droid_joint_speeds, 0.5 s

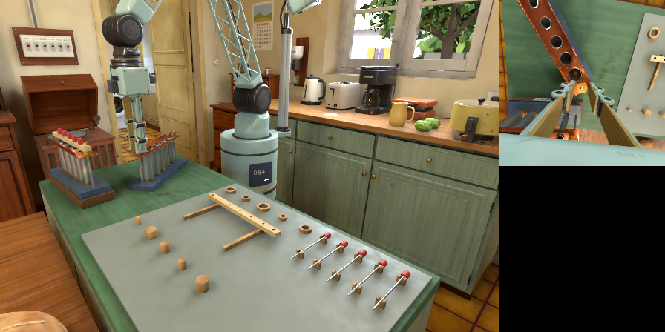R joints 63 22 117 0 40 -168, 318 -558 160, 0 0 -100, 96 28 0, 36. Torso joints 38. Base. Camera 1318 -637 426, -85 41 -34, 44 90 0

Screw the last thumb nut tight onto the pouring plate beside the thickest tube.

[0.00, 0.00, 0.00, 0.00, 0.00, 0.00, 0.86, 0.000, 0.000, 0.000, 0.000]
